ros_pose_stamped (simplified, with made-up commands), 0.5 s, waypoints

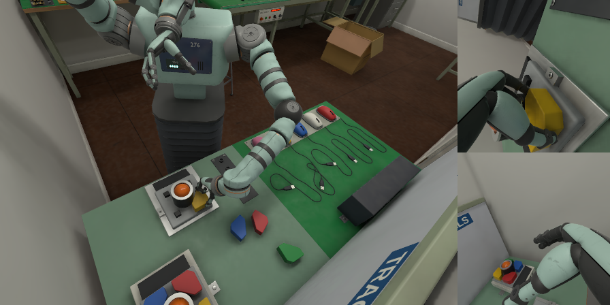R 380 3 460, 68 51 -53, 60 -80 0, 81, tips 13 -10 103, 18 89 104, 3 90 105. L 479 67 49, 27 -33 -90, 84 55 5, 38, tips 11 -5 104, 13 -73 105, 6 -38 52. Base. Camera 824 80 742, -62 11 -78, 5 99 9
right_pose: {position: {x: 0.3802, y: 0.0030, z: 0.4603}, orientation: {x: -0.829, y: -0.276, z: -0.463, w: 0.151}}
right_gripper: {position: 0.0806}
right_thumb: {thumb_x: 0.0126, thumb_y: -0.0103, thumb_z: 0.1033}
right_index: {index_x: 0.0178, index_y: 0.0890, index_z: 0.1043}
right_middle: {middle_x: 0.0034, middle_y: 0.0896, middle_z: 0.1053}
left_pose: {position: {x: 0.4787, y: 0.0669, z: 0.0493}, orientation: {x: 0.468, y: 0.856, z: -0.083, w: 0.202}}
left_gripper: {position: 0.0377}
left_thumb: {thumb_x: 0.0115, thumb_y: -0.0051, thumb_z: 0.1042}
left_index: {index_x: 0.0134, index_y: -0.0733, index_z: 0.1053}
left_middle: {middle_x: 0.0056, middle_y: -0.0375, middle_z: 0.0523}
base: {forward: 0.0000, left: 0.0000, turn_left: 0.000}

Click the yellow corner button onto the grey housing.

right_pose: {position: {x: 0.3799, y: 0.0028, z: 0.4602}, orientation: {x: -0.829, y: -0.276, z: -0.462, w: 0.151}}
left_pose: {position: {x: 0.4792, y: 0.0664, z: 0.0491}, orientation: {x: 0.465, y: 0.858, z: -0.082, w: 0.202}}
left_gripper: {position: 0.0407}
left_thumb: {thumb_x: 0.0115, thumb_y: -0.0026, thumb_z: 0.1042}
left_index: {index_x: 0.0132, index_y: -0.0750, index_z: 0.1054}
left_middle: {middle_x: 0.0056, middle_y: -0.0376, middle_z: 0.0523}
